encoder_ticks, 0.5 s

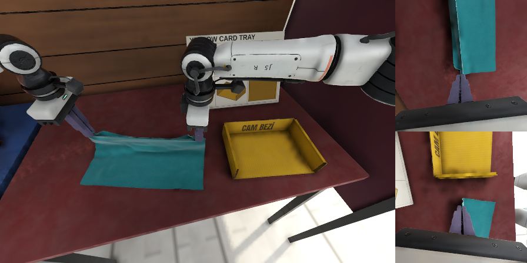R joints 98 13 -99 90 -88 82 -8, 473 -6 102, 10 -1 -99, -99 9 -10, 2. L joints 111 61 -116 98 95 -76 -56, 492 352 103, 10 0 -99, -99 2 -10, 2. Torso joints 329. Base. Head 0 49. Camera 148 0 496, 66 0 -75, 0 -100 0
3159,2191,927,3067,1043,2983,1957,2,3307,2740,727,3165,3134,1182,1411,2,329,0,0,2048,2047,2602

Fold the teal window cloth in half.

3170,2207,900,3269,966,2966,1830,0,3339,2900,695,3387,3020,1208,1179,2,330,0,0,2048,2047,2601
